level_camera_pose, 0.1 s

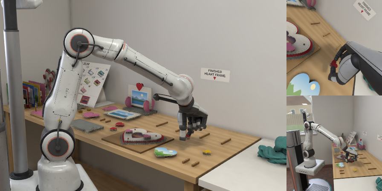R 198 486 1353, 3 100 2, 48 -3 88, 14, tips 24 41 154, 25 91 156, 9 62 95, -14 58 85, -30 57 76. Base. Camera 1310, 0 21 98, 100 -1 0
R550621588503600502548497588014t500500500i500500500m500500500r500500500l500500500 B500500500

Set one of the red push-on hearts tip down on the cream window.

R541620595501600502534498594000t501505498i501494498m500500496r499501496l500501497
